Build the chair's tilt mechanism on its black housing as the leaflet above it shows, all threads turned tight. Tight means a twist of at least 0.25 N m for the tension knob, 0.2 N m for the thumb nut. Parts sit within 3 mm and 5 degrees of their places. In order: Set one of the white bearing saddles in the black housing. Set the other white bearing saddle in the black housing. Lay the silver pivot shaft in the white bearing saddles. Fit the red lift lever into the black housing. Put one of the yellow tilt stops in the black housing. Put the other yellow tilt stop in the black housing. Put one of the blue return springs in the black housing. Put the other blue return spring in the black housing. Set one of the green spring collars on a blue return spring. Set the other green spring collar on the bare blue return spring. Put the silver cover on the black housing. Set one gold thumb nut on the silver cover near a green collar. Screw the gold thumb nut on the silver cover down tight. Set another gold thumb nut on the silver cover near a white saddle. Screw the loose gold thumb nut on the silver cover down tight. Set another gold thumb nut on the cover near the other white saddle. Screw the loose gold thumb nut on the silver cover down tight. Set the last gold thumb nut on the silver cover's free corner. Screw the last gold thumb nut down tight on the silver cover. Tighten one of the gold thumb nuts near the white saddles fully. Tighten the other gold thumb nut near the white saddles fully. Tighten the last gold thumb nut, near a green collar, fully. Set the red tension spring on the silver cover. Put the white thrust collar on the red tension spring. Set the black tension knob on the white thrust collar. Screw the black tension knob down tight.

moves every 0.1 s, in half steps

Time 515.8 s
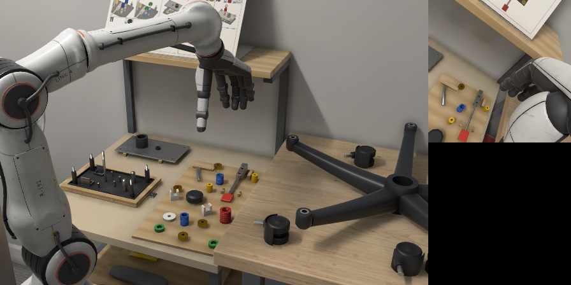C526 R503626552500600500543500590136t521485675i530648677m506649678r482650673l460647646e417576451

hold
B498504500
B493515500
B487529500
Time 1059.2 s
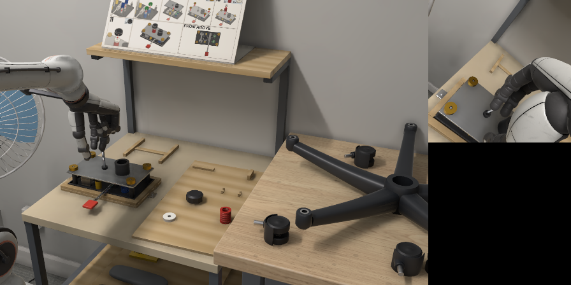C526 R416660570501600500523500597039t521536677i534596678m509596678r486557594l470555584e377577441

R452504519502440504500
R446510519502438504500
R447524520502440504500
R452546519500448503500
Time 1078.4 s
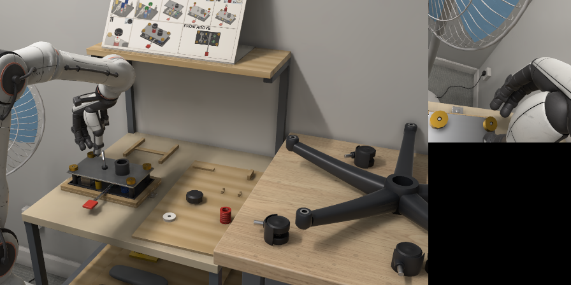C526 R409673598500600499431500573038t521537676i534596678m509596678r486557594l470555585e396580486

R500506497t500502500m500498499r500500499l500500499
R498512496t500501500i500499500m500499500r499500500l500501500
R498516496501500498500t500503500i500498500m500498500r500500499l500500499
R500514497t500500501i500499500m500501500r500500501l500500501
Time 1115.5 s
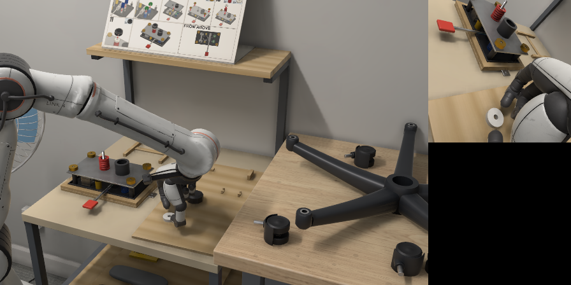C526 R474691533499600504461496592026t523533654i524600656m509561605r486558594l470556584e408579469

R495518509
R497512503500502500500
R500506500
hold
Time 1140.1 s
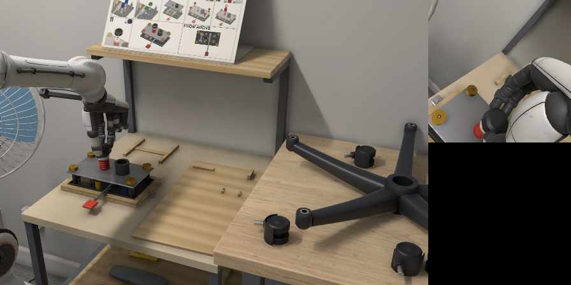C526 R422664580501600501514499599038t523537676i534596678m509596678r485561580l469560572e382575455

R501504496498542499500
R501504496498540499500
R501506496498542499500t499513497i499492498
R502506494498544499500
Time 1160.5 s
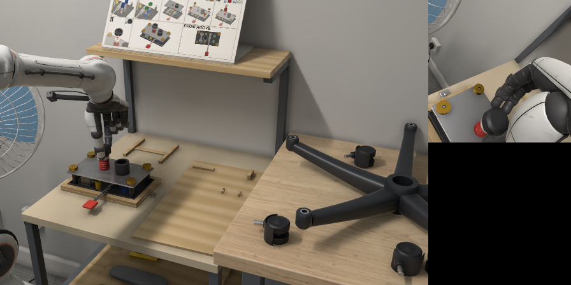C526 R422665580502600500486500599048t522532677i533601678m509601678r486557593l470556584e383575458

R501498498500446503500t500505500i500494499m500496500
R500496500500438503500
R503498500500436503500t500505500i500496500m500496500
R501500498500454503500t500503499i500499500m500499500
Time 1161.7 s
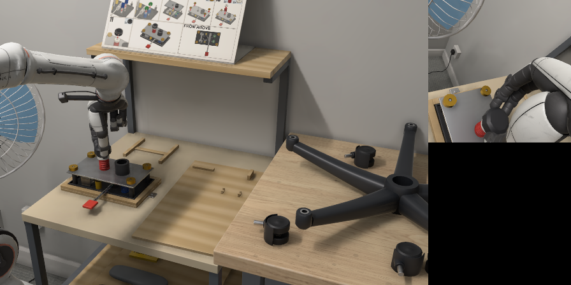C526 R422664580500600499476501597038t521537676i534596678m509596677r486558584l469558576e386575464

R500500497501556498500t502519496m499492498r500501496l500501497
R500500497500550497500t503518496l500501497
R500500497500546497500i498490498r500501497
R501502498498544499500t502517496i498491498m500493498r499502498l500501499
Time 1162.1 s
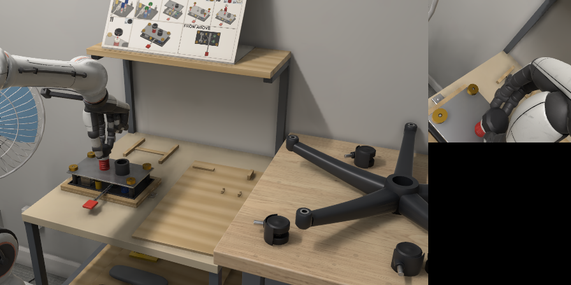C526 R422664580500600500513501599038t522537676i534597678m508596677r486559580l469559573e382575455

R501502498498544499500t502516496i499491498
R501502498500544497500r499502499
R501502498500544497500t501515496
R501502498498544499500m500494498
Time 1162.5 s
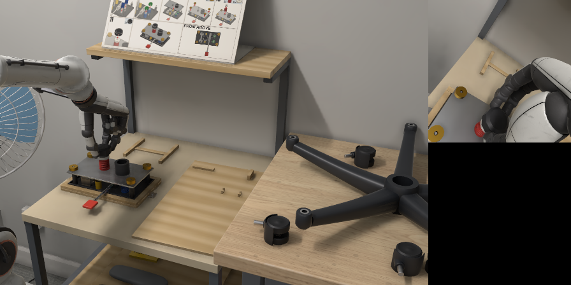C526 R422664580500600500546500589038t522537676i534597678m509596677r485561579l469560572e382575452

R501502498498546499500
R501502498498548499500
R501502498497554500500t501517496
R501502498497564500500
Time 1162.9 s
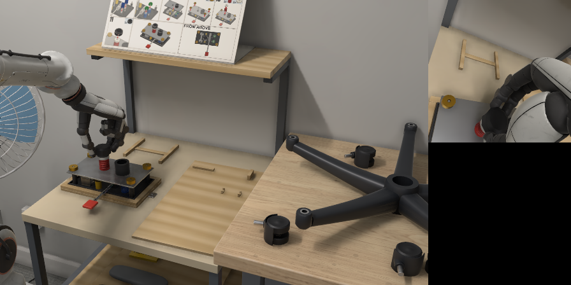C526 R422664580499600500576501565038t522537676i534596678m509596677r485561579l468560572e383575454

R501502498498570499500
R500502500497574497500
R502500501496576499500
R502500501497574500500
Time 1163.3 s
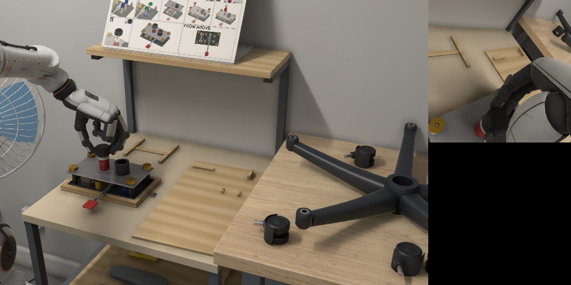C526 R422664581500600501599500515038t521537676i534596678m509596677r485561579l468560572e385575467

R501502498497574500500t501509498i499495499m500497499
R501502498496574502500t501500500i500501500m500499500
R500500500496556502500t501499500m500501500
R500502500497528500500t501499500i500502500m500502500
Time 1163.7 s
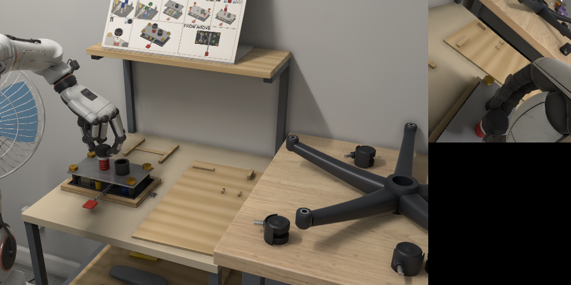C526 R422664581500600501595500469042t521534676i534597678m509597677r485561579l468560572e385578483

Rt501499500i500502500m500503500
R500500497499500502500i500502500
hold
R503498497499478502500m500499500
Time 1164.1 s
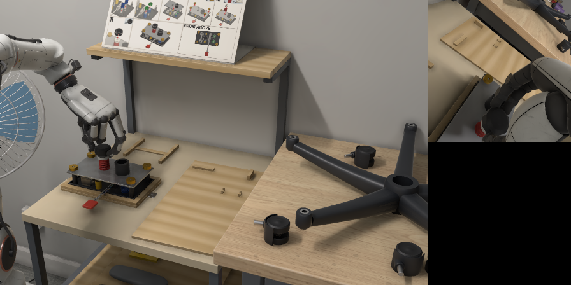C526 R422665581500600500595500470044t522534676i534599678m509600677r485561579l468560572e385579485

R503500497500440500500m500499500
R501498496502414501500
R500496494502406501500r501500500l499500500
R501496496503408500500
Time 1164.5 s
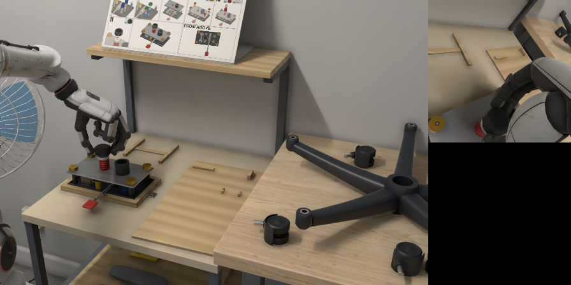C526 R422665581499600498595501531044t522534676i534599678m509599677r486561579l468560572e385575468

R501496496503414500500t500499500i500501500m500501500r501498505l501497503
R501496496503420500500r500498505
R501498496504436501500t499499500r499498506l502498505
R501498496504448501500r499499506l501499505
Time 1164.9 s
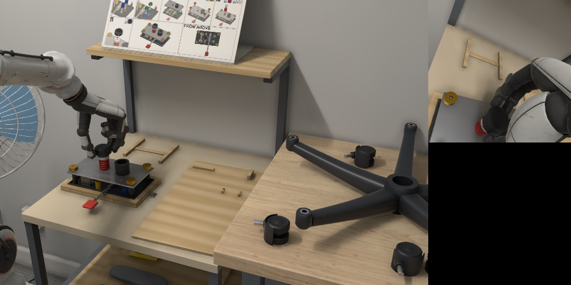C526 R422665580500600498565501576046t522533676i534601678m509600677r486558586l469556577e383575455

R501496498504452501500r500499503l500500504
R501496498502454501500r500500502l501500502
R503496497502454501500m500501501r500499502l501500502
R501496498502456501500r500500503l501500502
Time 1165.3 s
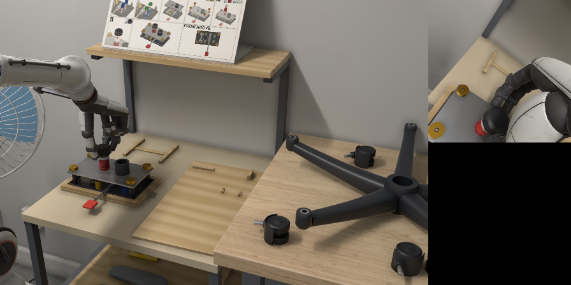C526 R422665580500600498535502594047t521532676i534601678m509601678r486558590l470556581e382575453

R501498498504458501500r500500503l500500502
R501498498503456503500r500500503l500500503
R501498498502454501500
R503496500502454501500
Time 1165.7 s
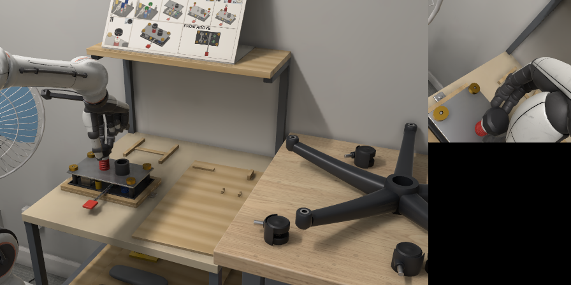C526 R422665580501600499502501600047t521532676i534601678m509601678r486558593l469556584e382575456

R501498498502452501500
R501498498502450501500t500501500m500498500r500500501l501499501
R500498500500446503500t500504500i500496500m500495500
R501498498500438503500m500495500
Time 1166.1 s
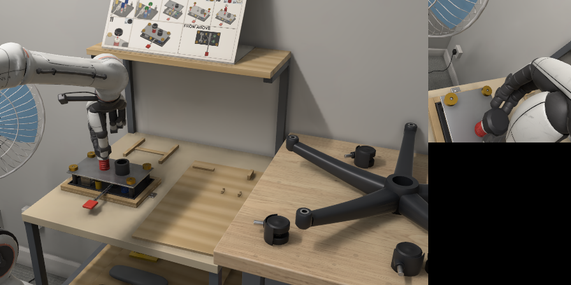C526 R422665580502600500462501593042t522535676i534598678m509598678r486557594l470555585e386575463

R503498500500438503500t500504500i500496500m500499500
R501498498500462503500t500504499i499499500m500497499r500500499l500500499
Rt501513497i499495499m500493497r500500496l500501497
Rt501522494i498490497m500489496l501501496
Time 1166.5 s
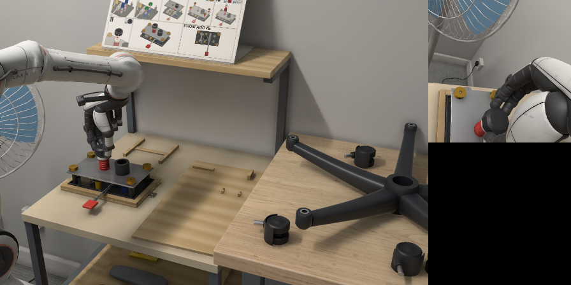C526 R423665580501600501442500581039t522537676i534597678m509597678r486557591l470556583e391576471

Rr500500496l501501496
R498498499500506500500t501520495i499490498m499489497r500500496l501501496
R498498499498534499500r500500496
R498498499500558500500r500501496l500501497
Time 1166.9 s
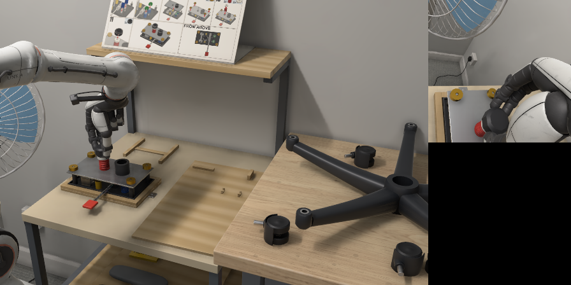C526 R422665580501600499456501590038t521537676i534596678m508596678r486557586l470557578e390576468

R498500499500564500500i499491498m500490497r500501496l500501497
R500500497500560500500t501518496i499492498m500491497r499501496l500501497
R500500497498556499500t501516496i499493498m500492497r499501496l500501497
R500500497500550497500t501515497i499494499m500492498l500501497
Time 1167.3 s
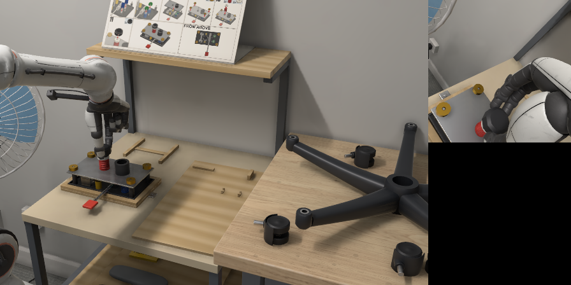C526 R422665580499600499499501600038t521537676i534596678m509596678r486559581l469559574e384575458

R500500497500546497500t501514497m500493498r500502498l500501498
R500500497500544497500r500502498
R500502497498544499500t501513497
R500502497498542499500r500501499
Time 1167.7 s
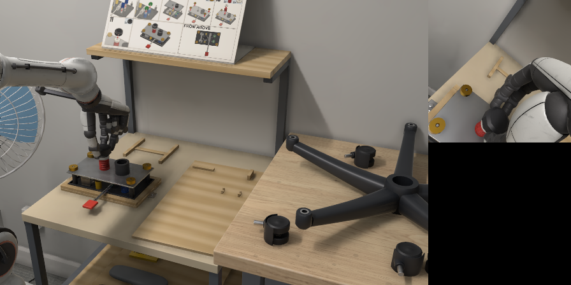C526 R422664580499600499532501595038t521537676i534597678m509597678r486560580l469559572e382575453

R501502498498542499500t501512498
R501502498498544499500i499494499m500493498
R501502498498548499500
R500502497498550499500t500512497m500494498
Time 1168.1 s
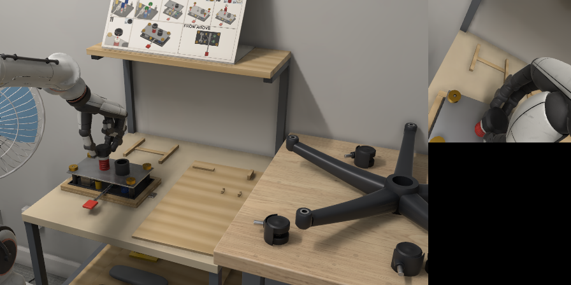C526 R422664580499600500563500578039t522537677i534597678m509596678r486561579l469559572e382575453

R501502498498558499500t500511498i499495499
R501502498497568500500t500510498m500495499
R500502500497574500500i499496499
R500502500498572499500
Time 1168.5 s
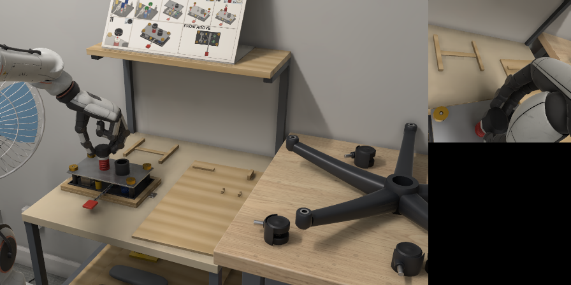C526 R422664581499600501593500537039t521536677i534597678m509596678r486561579l469559572e384575460

R501502498497572500500t500509498
R501502498497574500500t501508498i500497499m500496499
R500500500496576502500t500503500i500499500m500498500
R498500499496572502500t500501500i500501500m500501500
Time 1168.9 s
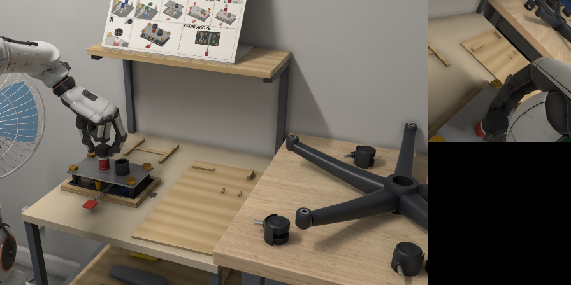C526 R422664581500600502598501483041t521535677i534597678m509597678r486561579l469559572e385577477

R498502499497548500500t500499500i500501500m500501500
R498502499497518500500i500502500m500502500
Rt501498500i500503500m500502500
Rt501497500i500503500m500503500
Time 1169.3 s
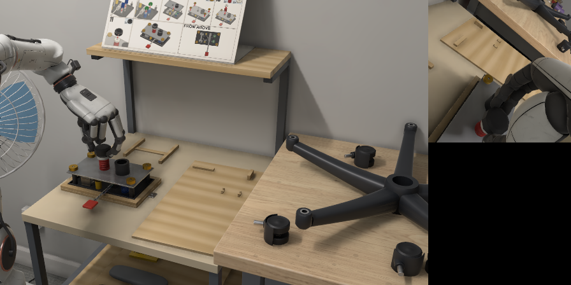C526 R421665581500600501595500468045t521533677i534600678m509599678r486561579l469559572e385578484

Rr500499501l500499501
Rt500499500r500500505l501497504
R501498498499486502500r500498505l501497508
R503498497500448500500r500498509l500500505
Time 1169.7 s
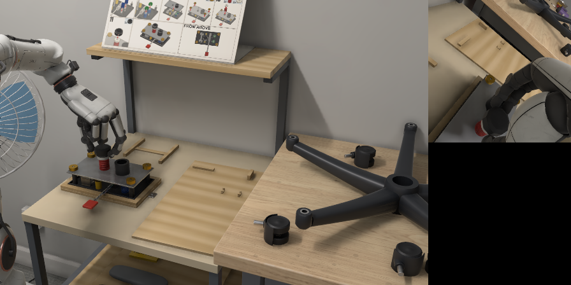C526 R422665581500600500597500477048t521532677i534601678m509601678r486559585l469556578e385578484

R502498494502418501500l500499503
R501496493502406501500r499501505l501500502
R501496496503408500500r500500503l501500502
R501498496503412500500r500500503l501500502
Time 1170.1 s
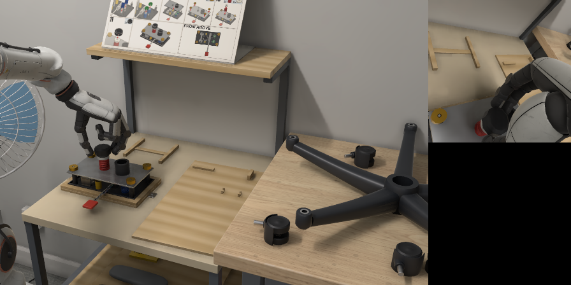C526 R422665580499600498590501544048t521532677i534601678m509601678r486558592l470557581e385575464

R501498496503420500500r500499502l500500502
R503496497504434501500l500500502
R503496497504446501500r500499501l500500502
R501496498504452501500
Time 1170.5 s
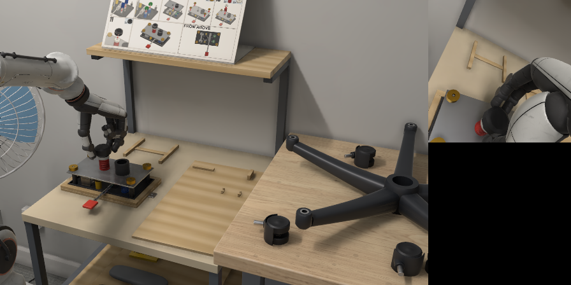C526 R422665580500600498559501581048t521532677i534601678m509601678r486557594l469556584e383575454

R501498498503454500500l501499501
R501496498502454501500
R501496498502456501500
R503498500503458503500
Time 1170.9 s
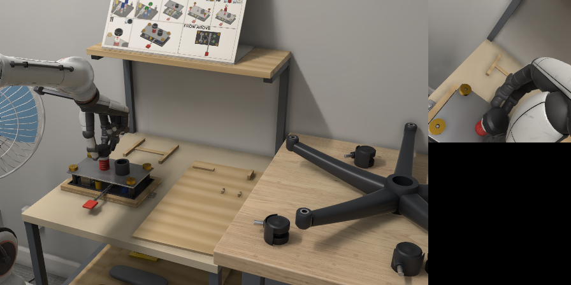C526 R422665580501600498528501596048t521532677i534601678m509601678r486557594l470555584e382575453

R503498500503458503500
R503496500502456501500
R501498498502454501500
R501498498502452501500
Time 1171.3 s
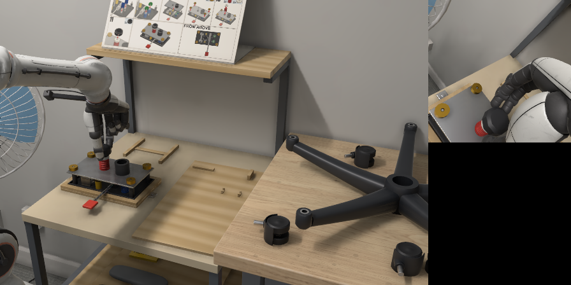C526 R422665580501600499495501600048t521532677i534601678m509601678r486557594l470555584e383575457

R501498498502452501500t500501500i500499500m500498500
R501498498500446503500t500506500i500495500m500494500
R501498498500438503500
R503498500500434503500t500501500i499499500m500498499
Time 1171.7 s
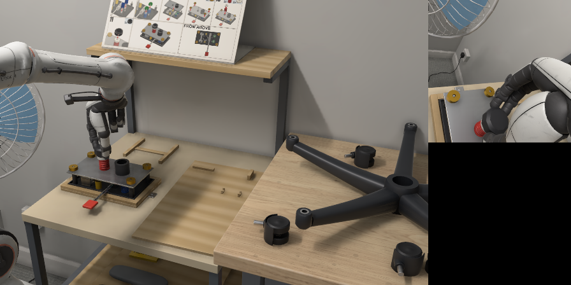C526 R422665580502600500453501588041t522536677i534598678m509598679r486557594l470555584e388575466

R501498498500456503500t500506498i499498499m500497498r500500498l500500498
Rt500512497i499495498m500494497r500500496l501500496
Rt500516496i499492498m500492497r500500496
Rt501519495i499491498m499490497r500500496l501501496
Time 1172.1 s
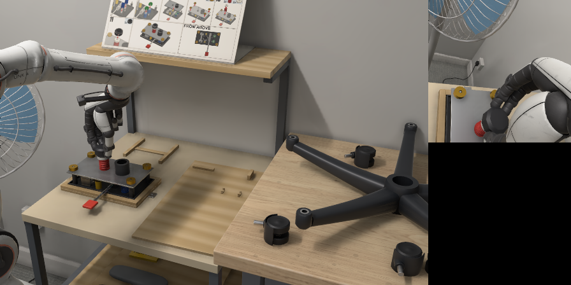C526 R423665580501600500442500581039t522537676i533598677m509597678r486557590l470556581e392576471

Rt501520495i499490498r500500496l501501496
Rt501521495i499489498m500489497r500500496
Rr500501496l500501497
R498496499t501520495i499490498m500490497r500501496l500501497
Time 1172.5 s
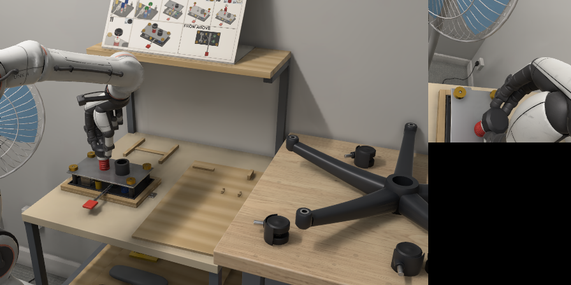C526 R423665580500600500442500582038t522537676i534597678m509597678r486557585l470557576e392576471

Rt501518496i499492498m500491497r500501496l500501497
Rt501516496i499493498m500492497r499501497l500501497
Rt500514497i499494499m500493498r499501497
Rt500513497r499502498l500501499
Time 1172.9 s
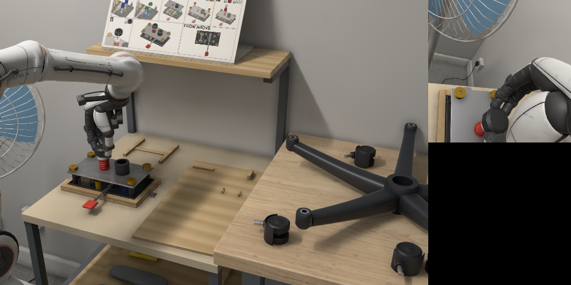C526 R423665580500600500442500582039t522537676i534597678m509597678r486558581l469558573e392576471

R498496496500514500500t500512497m500494498l500501499
R497498497500542500500i499495499r500502499
R498498499500562500500t501511498r500502499
R500498497500564500500t502511498m499494498
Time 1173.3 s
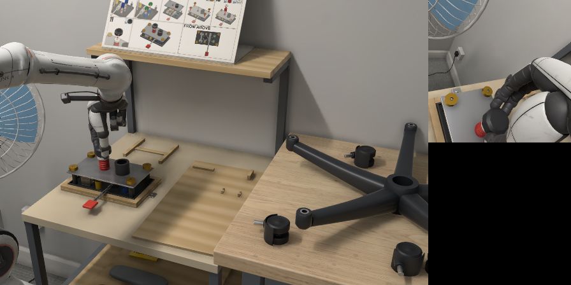C526 R422665580499600499472501596039t520536676i533597678m509597678r486560579l469559572e387575465

R500498497500558497500t503512498i500496499
R500498497500552497500
R500498497501548498500
R498500499501546498500
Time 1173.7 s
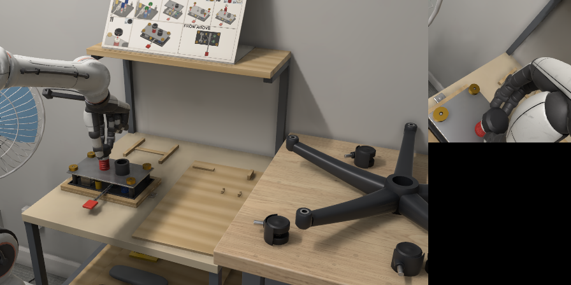C526 R422665580499600500510501599039t521537676i534597678m508597678r486561579l469559572e382575456

R498500499500544497500
R500500497498544499500t501511498m500495499
R500500497498544499500
R498500499500544497500
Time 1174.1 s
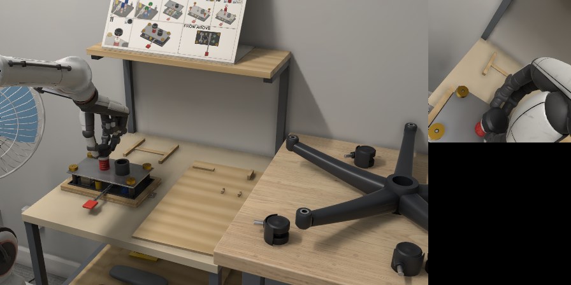C526 R422664580499600500542501591039t521537677i534597678m509597678r486561579l469559572e382575452

R498500499500546497500t501510498
R501500498498548499500
R501500498498550499500t502509498
R501500498498560499500
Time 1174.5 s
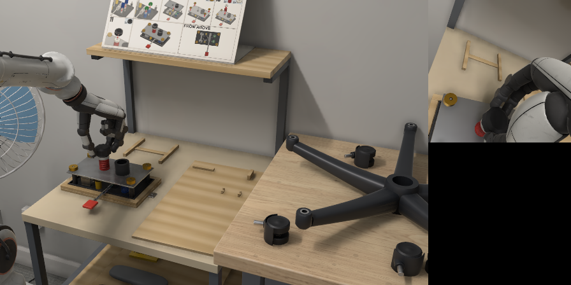C526 R422664580499600501573500569039t522537677i534597678m509597678r486561579l469559572e383575453

R500500500498570499500
R500500500498574499500
R500500500497572500500
R500500500497572500500
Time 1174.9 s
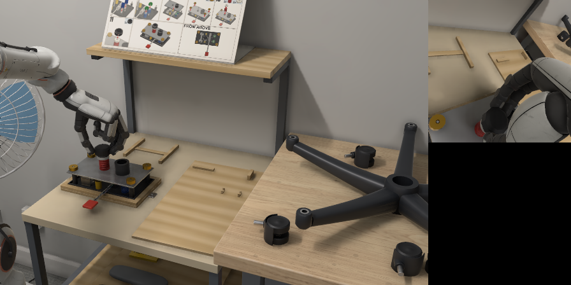C526 R421664580500600501598500521039t522536677i534597678m509597678r486561579l469559572e385575465

R500498500497574500500t500507498i499497499m500497499
R500498500497574500500t500502500i500499500m500499500
R500498500496566502500t500499500i500501500m500501500
R500500500496540502500i500502500m500502500
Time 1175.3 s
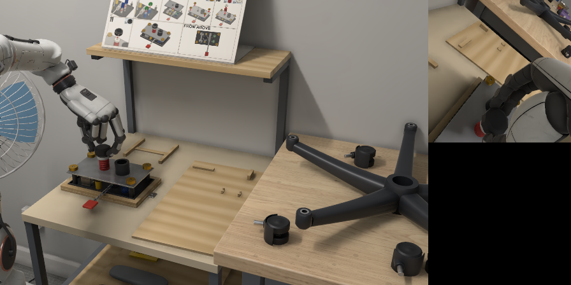C526 R422664581500600501595500470042t521535677i534598678m509598679r486561579l469559572e385578482

Rt500499500i500502500m500502500
R500500497t500497500i500503500m500502500
Ri500503500m500502500
R500498497500500500500i500501500r500499502l501498503
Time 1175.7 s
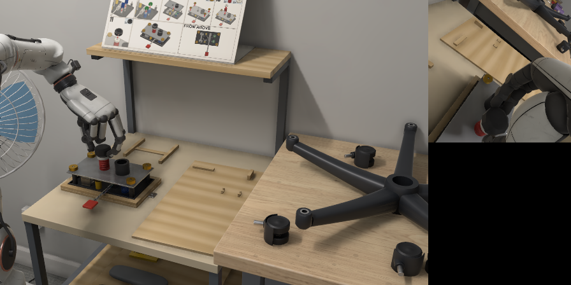C526 R421664581500600500595500468047t521533677i534602678m509601679r486561579l469559572e385579485

Rt500499500r500499505l500498505
R503498497500474500500m500500499r500496507l501496506
R503500497500436500500r500498509l501498507
R502498494502412501500r500500505l501500505
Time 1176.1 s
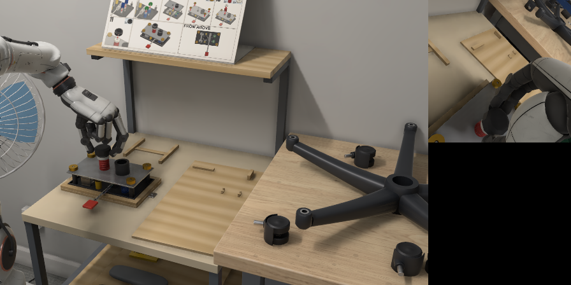C526 R422665581500600499600500499048t521532677i534601678m509601678r486557589l470555580e385577478

R501498496502406501500i499500500r500501505l500501504
R501496496503408500500r500500503l500500503
R501496496504414501500
R501496496504424501500r500499502
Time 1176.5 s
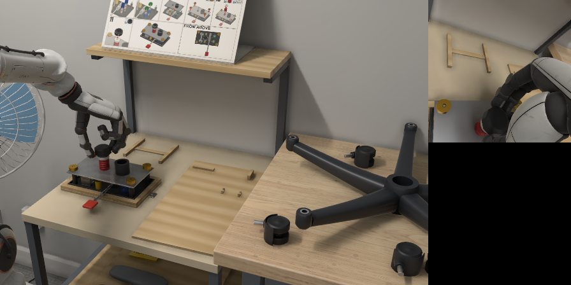C526 R422665580500600498579501561048t521532677i533601678m509601678r486558593l469556584e384575459

R503498497504440501500l501500501
R501498498504450501500
R501498498503452500500
R501496498503454500500
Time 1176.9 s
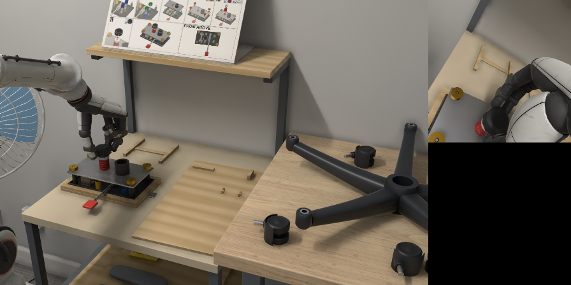C526 R422665580501600499550501587048t521532677i533601678m509601678r486557594l470556585e382575453

R501496498503456503500
R503498497503456503500
R504498498502456501500
R501496498502458501500
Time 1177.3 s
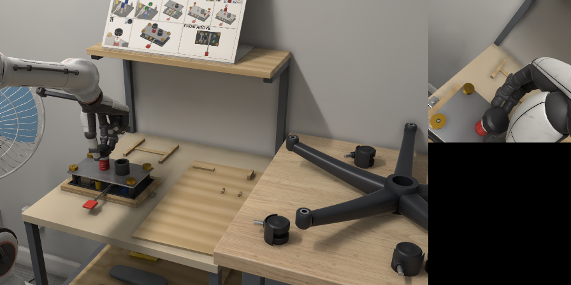C526 R422665580501600499519501598048t521532677i533601678m509601678r486557594l470556585e382575454

R500496500502456501500
R503498500502454501500
R503498500503452503500
R503498500503452503500t500502500i500499500m500499500
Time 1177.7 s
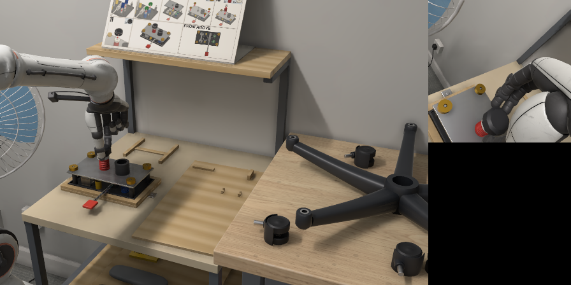C526 R422665580501600500484500599048t521532677i533601678m509601678r486557594l470556585e384575459

R503498500502444501500t500505500i500495500m500496500
R501498498500436503500t500505500m500501500
R501500498500438503500t500502500i500499500m500499500
R503500500499462502500t501509498i500497499m500496499r500501497l500500498
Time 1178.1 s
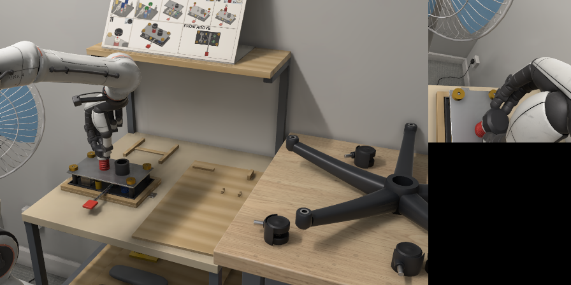C526 R422665580501600501444500583042t522536677i533598678m509600678r486557594l470556585e390576469

Rt501518495i499493498m500491497r500500496l501500496
Rt501522494i499490498m500490497r500500496
Rt500520494i499491498r500500496l501501496
R500498500502508501500t500522494i499489497m500489497r500500496l501501496
